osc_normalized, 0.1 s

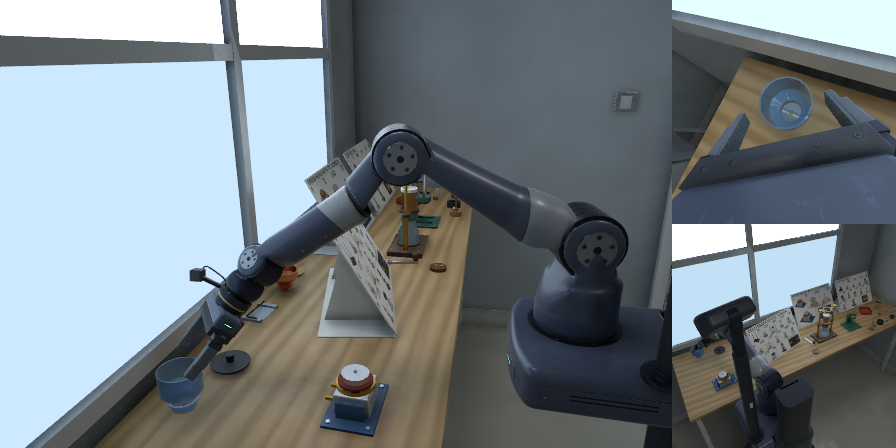R 767 210 890, 56 41 -72, 60 -80 0, 110. Base. Camera 242 930 1420, 28 -91 -31, -96 -28 -4

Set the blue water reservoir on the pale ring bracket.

[0.019, 0.014, -0.042, 0.000, 0.000, 0.000, -1.00, 0.000, 0.000, 0.000]
